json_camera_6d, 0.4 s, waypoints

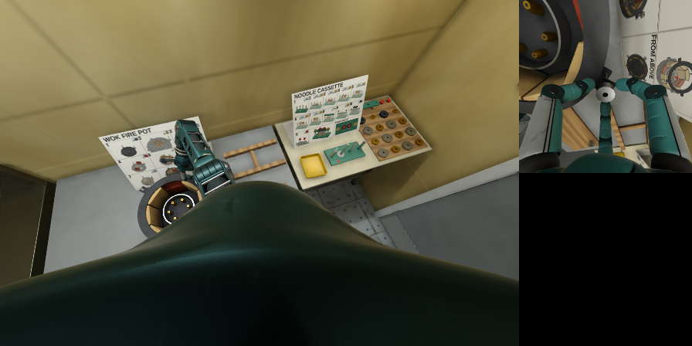R -296 -5 850, 0 41 91, 45 -82 37, 38, tips 0 -28 153, 24 14 152, -24 14 153. Base. Camera 911, 0 -41 -91
{"arm": {"position": [-0.296, -0.005, 0.850], "rotation": [-0.894, -0.409, 0.182, 0.448, -0.815, 0.367], "gripper": 0.038, "thumb": [0.000, -0.028, 0.153], "index": [0.024, 0.014, 0.152], "middle": [-0.024, 0.014, 0.153]}, "base": [0.000, 0.000, 0.000]}

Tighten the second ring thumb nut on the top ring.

{"arm": {"position": [-0.295, -0.006, 0.850], "rotation": [-0.368, -0.845, 0.387, 0.930, -0.337, 0.148], "gripper": 0.010, "thumb": [0.000, -0.012, 0.147], "index": [0.006, 0.003, 0.145], "middle": [-0.004, 0.003, 0.144]}, "base": [0.000, 0.000, 0.000]}
